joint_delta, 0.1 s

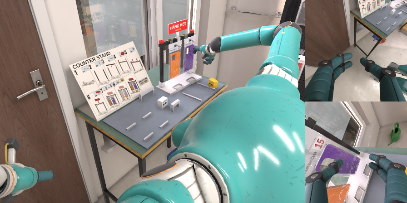R joints 41 103 -49 91 44 -38 -146, 524 -688 187, 64 -50 -58, -76 -32 -57, 63, tips 0 -41 146, 12 39 147, -12 39 147. L joints 61 127 -61 131 -40 31 -134, 383 334 245, 48 -47 -74, -70 -71 0, 18, tips 0 18 145, 12 -17 147, -12 -16 147. Torso joints 468. Base. Camera -94 421 713, 56 -62 -55, -76 -65 -3

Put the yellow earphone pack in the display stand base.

R548465502480577371425501t500500500i500500500m500500500 L500500500500500500500499t500500500i500501500m500500500 B500500500
